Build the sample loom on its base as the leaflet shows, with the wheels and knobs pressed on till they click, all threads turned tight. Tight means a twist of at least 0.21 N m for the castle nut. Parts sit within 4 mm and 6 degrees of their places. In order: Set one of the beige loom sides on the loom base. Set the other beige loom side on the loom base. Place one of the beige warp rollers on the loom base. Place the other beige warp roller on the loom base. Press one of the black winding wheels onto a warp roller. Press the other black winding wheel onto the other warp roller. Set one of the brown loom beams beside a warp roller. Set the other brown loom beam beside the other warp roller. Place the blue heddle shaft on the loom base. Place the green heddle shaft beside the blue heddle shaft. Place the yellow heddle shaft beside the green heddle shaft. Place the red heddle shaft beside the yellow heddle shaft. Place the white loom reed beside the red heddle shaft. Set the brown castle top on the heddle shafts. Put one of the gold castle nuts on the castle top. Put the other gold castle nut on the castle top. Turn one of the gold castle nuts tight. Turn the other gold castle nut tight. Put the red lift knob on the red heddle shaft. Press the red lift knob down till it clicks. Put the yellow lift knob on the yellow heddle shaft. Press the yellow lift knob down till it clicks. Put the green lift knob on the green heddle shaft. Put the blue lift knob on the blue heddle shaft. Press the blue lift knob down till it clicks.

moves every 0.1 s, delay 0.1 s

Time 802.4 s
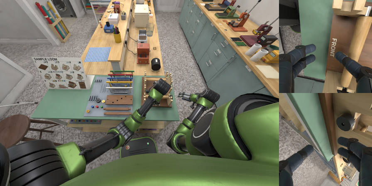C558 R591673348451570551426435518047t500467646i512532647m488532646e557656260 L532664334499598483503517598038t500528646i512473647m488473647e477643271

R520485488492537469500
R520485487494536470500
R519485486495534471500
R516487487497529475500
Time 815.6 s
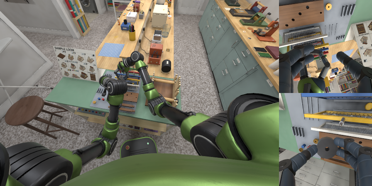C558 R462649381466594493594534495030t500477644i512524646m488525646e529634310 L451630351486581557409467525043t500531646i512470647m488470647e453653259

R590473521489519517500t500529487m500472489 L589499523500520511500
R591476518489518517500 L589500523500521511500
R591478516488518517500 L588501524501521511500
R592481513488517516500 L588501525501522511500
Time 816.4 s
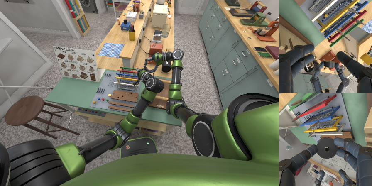C558 R520634393431572493565557449030t500477644i512524646m488525646e558639309 L508631368493578562441447561043t500531646i512470647m488470647e473645269

R593490497487517515500 L582517529500526511500
R593492495486517515500 L578527531500527512500
R593495492485517515500 L573537533501528512500
R593499490485517515500 L566548533502529512500
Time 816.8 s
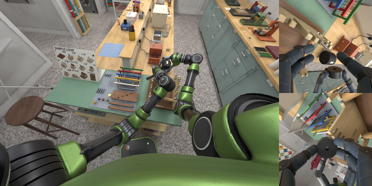C558 R548631393419559497544557431030t500477644i512524646m488525646e570639306 L533637378499578562466441573043t500531646i512470647m488470647e482639274

R593505488484517516500 L560555533503530512500
R591515487483516516500 L550559529503530512500
R586527485482516516500 L540559524503529511500
R575544485482515516500 L526553517503523508500
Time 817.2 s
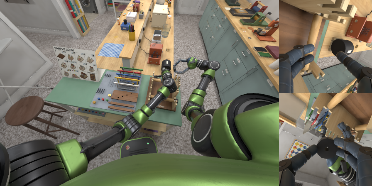C558 R573632390411546503524551417030t500477644i512524646m488525646e582637303 L550650387506577563494437578043t500531646i512470647m488470647e487634278

R562560486483515515500 L514544510502516505500
R547574487484515514500 L505529504
R535582488485515512500
R524583489487515512500 L499506500500502500500
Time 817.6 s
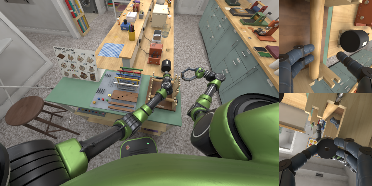C558 R594648387406531510503537407030t500477644i512524646m488525646e590636299 L558665391512577563515436575043t500531646i512470647m488470647e487633280

R516577490488514511500
R504559493490511509500
R495539497493508507500t500528488i500473489m500472488
R491520499 L498499499
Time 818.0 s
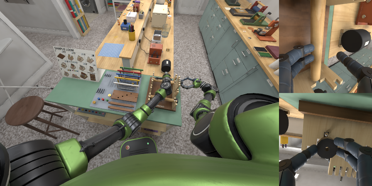C558 R600673384404520521484522404030t500477644i512524646m488525646e594635298 L558667391513577563516436575043t500531646i512470647m488470647e487633281

hold
hold
hold
hold
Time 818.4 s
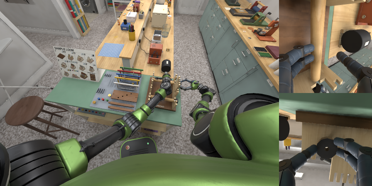C558 R599677385404518523480519404030t500477644i512523646m488525646e593636297 L558667391513577563516436575043t500531646i512470647m488470647e487633281

hold
hold
R497498498 L498498499
R496498498 L497498499
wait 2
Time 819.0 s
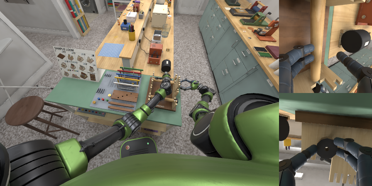C558 R598677385404518523480519404030t500477644i512523646m488525646e593636297 L557667391513577563516436575043t500531646i512470647m488470647e487633281

hold
hold
L499508498
L500517499
L500525499
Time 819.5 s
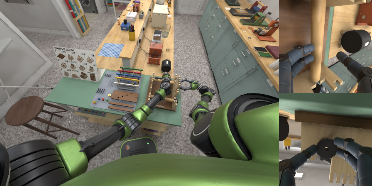C558 R598677385404518523480519404030t500477644i512523646m488525646e592636297 L557667392513577563516436575043t500531646i512470647m488470647e486633281

L500526499
L500519498
hold
L499504498
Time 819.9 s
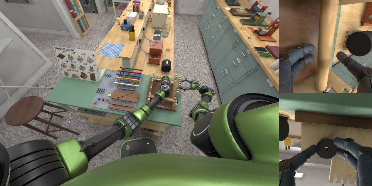C558 R598677385404518523480519404030t500477644i512523646m488525646e592636297 L557675392513577563516436575043t500531646i512470647m488470647e487632281

Lt500495500i500505500m500505500
Lt500494500m500506500
Lt500494500i500505500m500506500
Lt500494500i500505500m500506500
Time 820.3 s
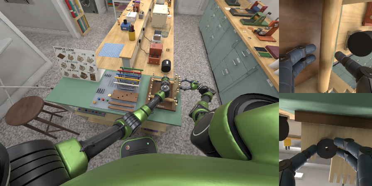C558 R598677385404518523480519404030t500477644i512523646m488525646e592636297 L557676391513577563516436575035t500526646i512474647m488474647e487632281

Lt500494500i500505500m500506500
Lt500499500i500505500m500506500
Li500505500m500506500
Li500505500m500501500
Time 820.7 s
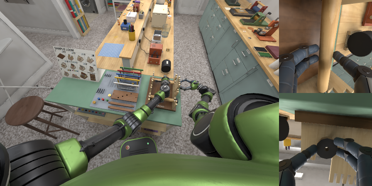C558 R598677385404518523480519404030t500477644i512523646m488525646e592636297 L557676392513577563516436575026t500523646i512479647m488480647e487632281

Li500505500
Lt500497499i500501499m500503499
Lt500485495i500510497m500512496
Lt500473488i500519492m500521492
Lt500466482i500526488m500527487
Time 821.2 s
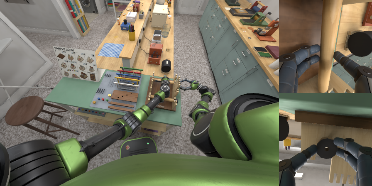C558 R598677385404518523480519404030t500477644i512523646m488525646e592636297 L557676391513577563516436575025t500524646i512482647m488482647e487632281

Lt500468483
Lt500469484
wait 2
R492499501500498501500
R485499504500497503500
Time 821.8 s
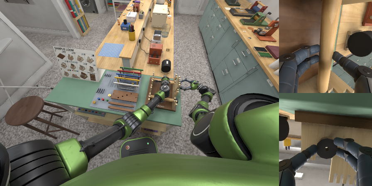C558 R598677385404518523480519404030t500477644i512523646m488525646e592636297 L557676392513577563516436575021t500520644i512482647m488482647e487632281

R481499505
R481499504500498502500
R486498502
R491498500
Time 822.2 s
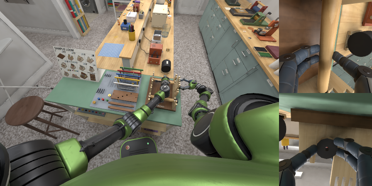C558 R594677386404516521482519403030t500477644i512523646m488525646e591636298 L557676391513577563516436575021t500520644i512482647m488482647e487632281

hold
hold
hold
R495498500 L500498498
R491498500 L502498498
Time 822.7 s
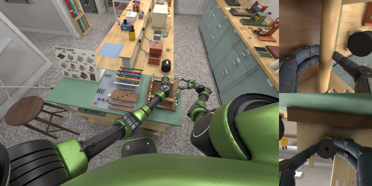C558 R592677386403516520483519403030t500477644i512523646m488525646e590637298 L557676391513577563516436575021t500520644i512482647m488482647e487632281

R488498501 L503498498
R486498501 L505498497
R486499501
hold
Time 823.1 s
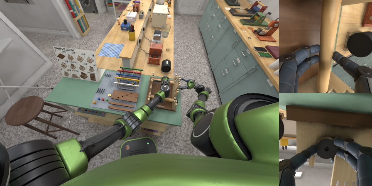C558 R591677387403516521483519403030t500477644i512523646m488524645e589638298 L557676392512577563516436575021t500520644i512482647m488482647e487632282

Rt500531485i500475491m500475491 L507499496
hold
hold
R494500499 L505499497
R499500498 L503499497
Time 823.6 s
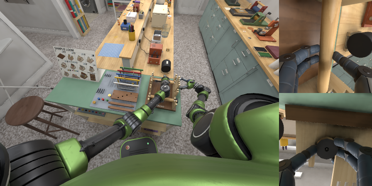C558 R590677387403516521482519403030t500477644i512523645m488525645e588638298 L557676392512577563516436575021t500520644i512482647m488483647e487632282

R504500497 L501499498
R507499497 L499499498
R506499497
R505498497
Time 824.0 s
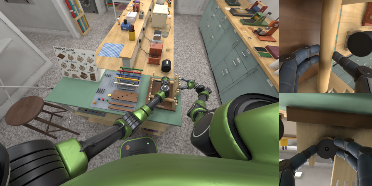C558 R591677387403516520483519403030t500477644i512523646m488525646e590637298 L558676391514577563516436575021t500520644i512482647m488482647e487632281

L496499499
hold
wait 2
R500498498 L497499499
R499498499t500523491i500480494m500480494 Lt500476489i500519492m500521492
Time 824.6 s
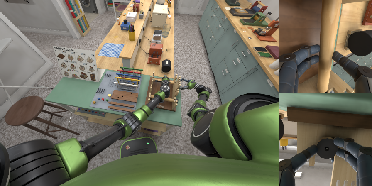C558 R592677386403516520483519403030t500477644i512524646m488525646e590636298 L558676391514577563516436575021t500520644i512482647m488483647e487632281

R498498499t500508497i500493498m500493498 L498498499t500491497i500507498m500507498
Rt500499500i500501500m500501500 Lt500501500i500499500m500499500
Rt500498500i500502500m500502500 Lt500502500i500498500m500498500
Rt500497500i500503500m500503500 Lt500503500i500497500m500497500
Rt500497500i500504500m500504500 Lt500503500i500496500m500496500
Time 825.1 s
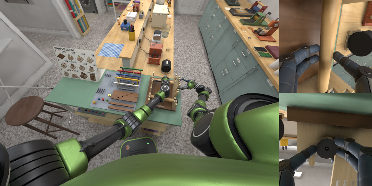C558 R591677387403516520483519403035t500475644i512526646m488527646e590637298 L558676391513577563516436575025t500523645i512480647m488480647e487632281

Rt500493501i500507500m500506500 Lt500506500i500493499m500492499
Rm500504500 Lt500504501i500494500m500494500
Rt500495501 Lt500502501i500496500m500496500
hold
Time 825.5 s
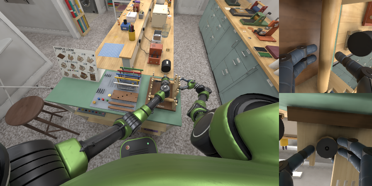C558 R592677387403516520483519403044t500470644i512531647m488532646e590637298 L558676392513577563516436575035t500527645i512476646m488475647e487632281

hold
hold
R509495494t500504500i500492500m500492500 L497489491
R517491488500501500500i500490500m500491500 L496477484
R516480474t500505500i500495500m500496500 L497458483500498501500
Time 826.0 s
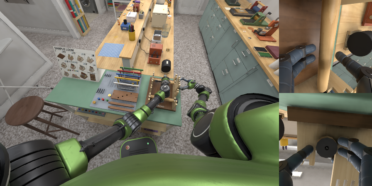C558 R592677387403516520483519403047t500467645i512532647m488531646e590637298 L557675391513577563516436575038t500528646i512473647m488473647e487632281

R508471460t500504500i500495500m500496500 L499442488
R498469453501499500500t500504500 L501427496500498501500
R494472454t500501500i500499500m500499500 L501418502
R493481467t500511497i500491498m500492498 L501414507500500500500
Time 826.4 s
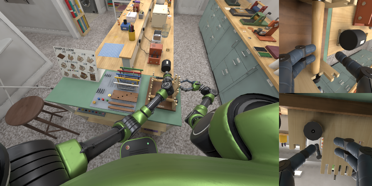C558 R596670378404516521482519403034t500473645i512524647m488525646e587643289 L557661388512577563515436575038t500528646i512473647m488473647e486635278

R495489481t500502500i500498500m500499500 L500416509500501499500
Rt500511497i500491498m500492498 L500426509500502499500
Rt500497502i500504501m500503501 L499440507
L498460504
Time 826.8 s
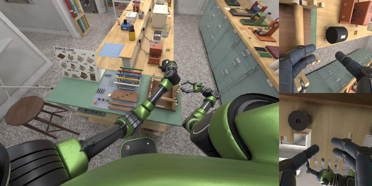C558 R595666370403516520483519403020t500481643i512518645m488519645e583647283 L558633391513577563515436575038t500528646i512473647m488473647e490630283

hold
R499499498m500502501 L498490500
Rt500499500
hold
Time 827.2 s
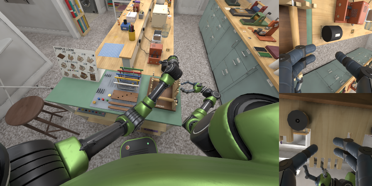C558 R594666370403516520483519403030t500476646i512523647m488523646e582647283 L557626392513577563516436575038t500528646i512473647m488473647e491627285

hold
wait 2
R499497499 L499497498
R499492499e501493501 L499493498e500493500
R499485499e501485501 L499485498e500486500
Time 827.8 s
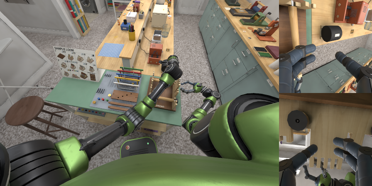C558 R594666370403516520483519403030t500476646i512523647m488523647e582647283 L557626392513577563516436575038t500528646i512473647m488473647e491627286

R499476499e501477501 L499476498e500477501
R499468498e501473501 L499468498e501471502
R499465498e501471501 L499465498e501469502
R499466498e501470501 L499466499e501469502
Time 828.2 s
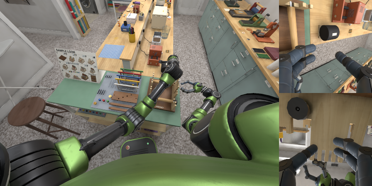C558 R594665369403515520483519403030t500476646i512523647m488523647e582648283 L557625392513577563516436575038t500528646i512473647m488473647e491628285

R499469499e502470502 L499469499e500469501
R499469499e502470502 L499469499e500470501
R499470499e502470502 L499470499e500470501
R499469499e502470502 L499470499e500470501
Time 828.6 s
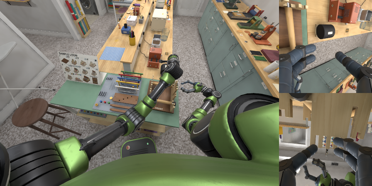C558 R594664369403515520483519403030t500476646i512523647m488523647e582648283 L557624392513577563516436575038t500528646i512473647m488473647e492627286

R499470498e502470502 L499471498e500470500
R499470498e502469502 L499470498e500470501
R499472498e502469502 L499472498e500470500
R499477499e502470502 L499477498e499473499
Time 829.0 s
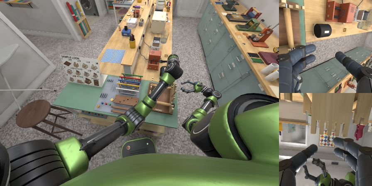C558 R594664369403516520483519403030t500476646i512523647m488523647e582647283 L557624392513577563516436575038t500528646i512473647m488473647e491626286

Re502478502
L499493499
hold
hold
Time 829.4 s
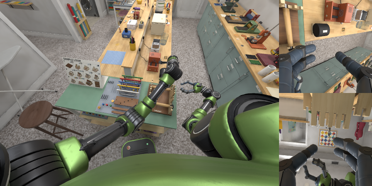C558 R594666370403515520483519403030t500476646i512523647m488523647e582647283 L557626392513577563516436575038t500528646i512473647m488473647e491627285

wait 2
R499498498
B500499500
B497492501
B493482502
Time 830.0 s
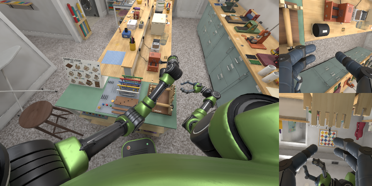C558 R594666369403516520483519403030t500476646i512523647m488523647e582647283 L557626392513577563516436575038t500528646i512473647m488473647e491627285

B489474503
B490475502
B494485501
hold
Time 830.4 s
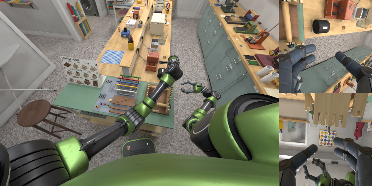C558 R595666369403515520483519403030t500476646i512523647m488523647e583647283 L558626391513577563516436575038t500528646i512473647m488473647e492626285

hold
L487498501500500498500
hold
hold
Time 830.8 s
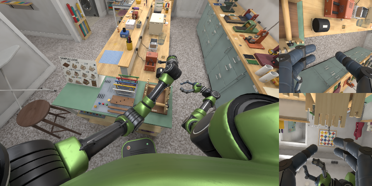C558 R594666370403516520483519403030t500476646i512523647m488523647e582647282 L556626392513577563515436575038t500528646i512473647m488473647e491627285

L508499496
hold
hold
hold
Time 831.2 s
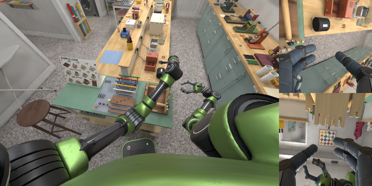C558 R595666369403515520483519403030t500476646i512523647m488523647e583647283 L558626392514577563516436575038t500528646i512473647m488473647e491627285

hold
hold
hold
hold
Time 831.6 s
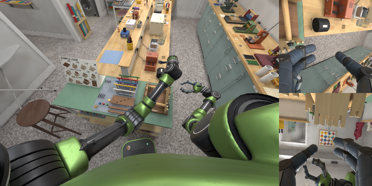C558 R594666369403516520483519403030t500476646i512523647m488523647e583647283 L557626392514577563515436575038t500528646i512473647m488473647e491627285

R492501494505496494500 L487501494499496498500
R482502490510491488500 L470502490498492496500
R469504484518485480500 L448504485497486493500
R460505480523481475500 L433506480496481491500
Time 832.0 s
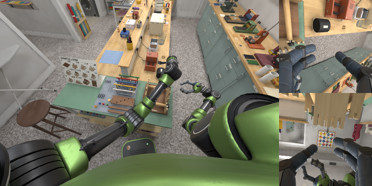C558 R592667368403519518487523404030t500476646i512523647m488523647e581647282 L554626391513577563512436576038t500528646i512473647m488473647e489628284

R454506477527477471500 L423507476495478489500
R451507475530475469500 L418508473495476488500
R450508475531473469500 L416508472495476488500
R450508476532473470500 L415509471496475488500
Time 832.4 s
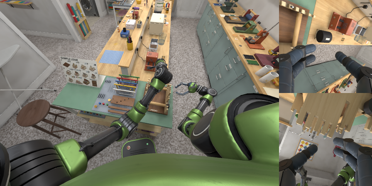C558 R582669363408539507512544411030t500476646i512523647m488523647e575650280 L537628386509578562493439579038t500528646i512473647m488473647e481637279

R448508478533472471500 L414509471496475488500
R447508479533472472500 L414509470497475488500
R445509481534471473500 L414509470497475488500
R444509481534471474500 L414509470497475488500
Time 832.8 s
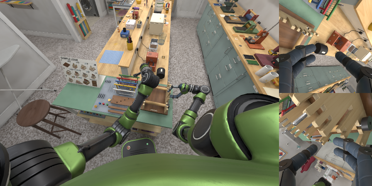C558 R566673355427569501556560443030t500476646i512523647m488523647e566653274 L508631376504580560462446575038t500528646i512473647m488473647e470645272

R444510482535471475500 L415509470498475488500
R444510482535470476500 L415509469498474488500
R445511483535469478500 L415510469499474488500
R445511483535468479500 L415510468499474488500
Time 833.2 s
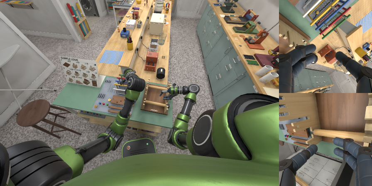C558 R550677351448585511583553486030t500476646i512523647m488523647e558655265 L483634368500581558438454563038t500528646i512473647m488473647e460650265

R447511483535467480500 L415510468500474488500
R449511483534466480500 L416510467500474488500
R452511483533465481500 L416510467500474488500
R454511484532463481500 L417511466501474488500
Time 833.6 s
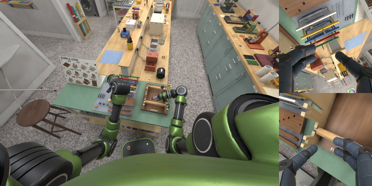C558 R534681346461588527590530532030t500476646i512523647m488523647e553656255 L457637359495582557418464544038t500528646i512473647m488473647e452654257

R456511484530461482500 L419510467501474489500
R458511484529460483500 L424510468502476490500
R459510485528459483500 L435508472502479492500
R460510486527459484500 L448507477502483494500
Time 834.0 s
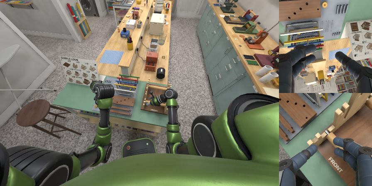C558 R520684342465584541572496569030t500476646i512523647m488523647e553656247 L433641349490582556405475520038t500528646i512473647m488473647e446655249

R461510487526458484500 L467504484501488496500
R462511487524457484500
R464512488523456484500
R465512489522455484500 L498500498
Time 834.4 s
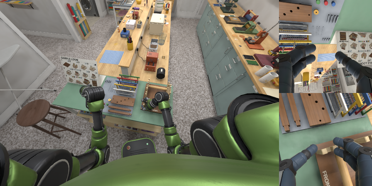C558 R508687339460578548533464587030t500476646i512523647m488523647e556655245 L420643343487582556402481506038t500528646i512473647m488473647e445656245

R465513491521455485500
R465513491520454484500
R465513492518454484500
R465512492517453483500
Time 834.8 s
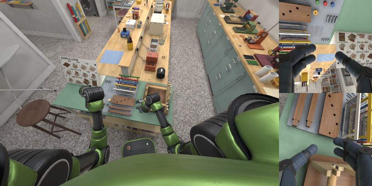C558 R498691336451575545491445583030t500476646i512523647m488523647e557656248 L419643343486582556402481505038t500528646i512473647m488473647e444656245

R465512494516453483500
R465512494515453483500
R465511495514453483500
R465511494513453482500
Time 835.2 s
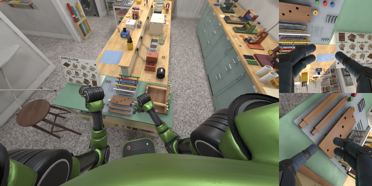C558 R486695334445578531440438550030t500476646i512523647m488523647e554656255 L419643343486582556402481505038t500528646i512473647m488473647e445656245

R465511495513453482500
R465511495512453482500
R465510495512453482500
R466510495512453481500
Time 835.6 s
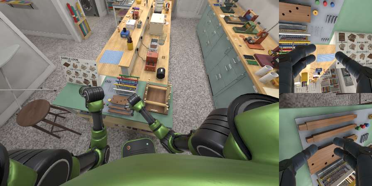C558 R477699332448583517417445511030t500476646i512523647m488523647e547656262 L419643343486582556402481505038t500528646i512473647m488473647e445656245

R466510495512453481500
R466510495511453481500
R467510496510453481500
R468510496510453481500
